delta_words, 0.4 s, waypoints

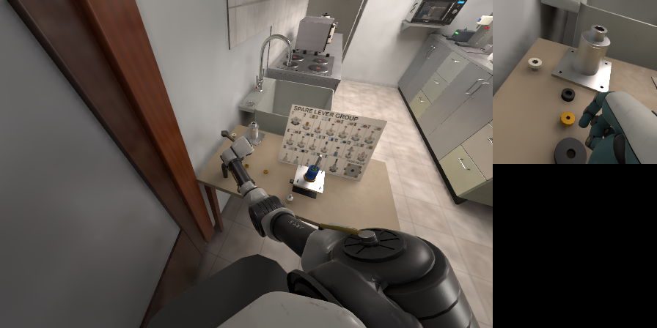R -27 638 643, -32 93 19, 52 0 85, 31, tips 16 15 107, 16 79 108, 6 44 74, -10 40 66, -21 39 60. Base. Head -29 46. Camera 672, 2 75 67, 100 -2 0

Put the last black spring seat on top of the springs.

R right 1 down 39 away 2 tipaway 0 close 1t500500500i500500500m500500500r500500500l501500499 B500500500
